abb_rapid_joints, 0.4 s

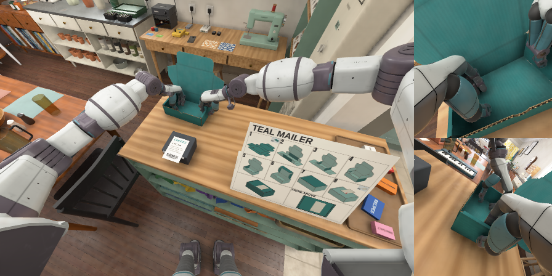R joints 95 35 -115 93 99 -18 -19, 691 0 41, 7 13 -99, 41 90 15, 1, tips 22 45 151, 23 76 154, 9 57 79. L joints 55 40 -53 89 54 -56 18, 756 161 22, -5 -12 -99, -92 39 0, 32, tips 22 -31 153, 30 -83 154, 6 -83 152. Torso joints 558. Base. Head 0 56. Camera 109 1 647, 56 0 -83, 0 -100 0
T_ROB_R: MoveAbsJ [95.2,35.3,-115.1,92.5,99.3,-17.8,-18.5], vmax, fine, tool0;
T_ROB_R: g_MoveTo 1.0;
T_ROB_R: Set_thumb [22.2,45.2,151.1];
T_ROB_R: Set_index [23.5,76.5,154.0];
T_ROB_R: Set_middle [9.1,56.8,79.0];
T_ROB_L: MoveAbsJ [54.5,39.8,-53.3,88.9,53.8,-55.6,17.6], vmax, fine, tool0;
T_ROB_L: g_MoveTo 31.6;
T_ROB_L: Set_thumb [22.0,-31.2,152.5];
T_ROB_L: Set_index [29.8,-83.2,154.0];
T_ROB_L: Set_middle [6.2,-83.2,152.1];
Set_torso [558.2];
Set_base [0.0,0.0,0.0];
Set_head [0.0,56.0];

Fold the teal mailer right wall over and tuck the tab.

T_ROB_R: MoveAbsJ [92.9,37.2,-112.8,92.7,103.5,-16.1,-24.8], vmax, fine, tool0;
T_ROB_R: g_MoveTo 0.0;
T_ROB_R: Set_thumb [25.3,70.7,140.9];
T_ROB_R: Set_index [29.4,44.7,140.3];
T_ROB_R: Set_middle [9.1,56.1,79.7];
T_ROB_L: MoveAbsJ [53.2,39.3,-53.6,87.1,53.8,-53.5,16.7], vmax, fine, tool0;
T_ROB_L: g_MoveTo 31.7;
T_ROB_L: Set_thumb [21.2,-33.1,152.5];
T_ROB_L: Set_index [29.8,-84.4,154.0];
T_ROB_L: Set_middle [6.3,-85.3,154.1];
Set_torso [557.3];
Set_base [0.0,-0.1,0.0];
Set_head [0.0,55.9];
